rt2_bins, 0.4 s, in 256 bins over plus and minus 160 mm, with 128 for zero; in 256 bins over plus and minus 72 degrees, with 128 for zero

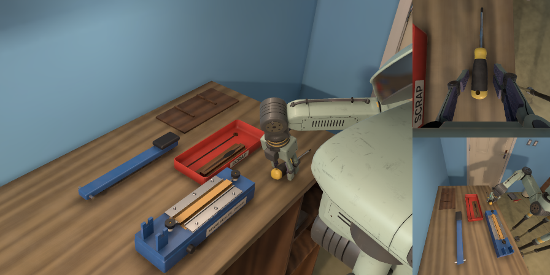R 583 -171 28, 12 -41 -90, -96 -28 0, 50. Base. Camera -89 557 793, 68 -46 -57, -53 -84 4

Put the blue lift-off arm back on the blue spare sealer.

0 129 129 175 128 128 128 148 128 128 128
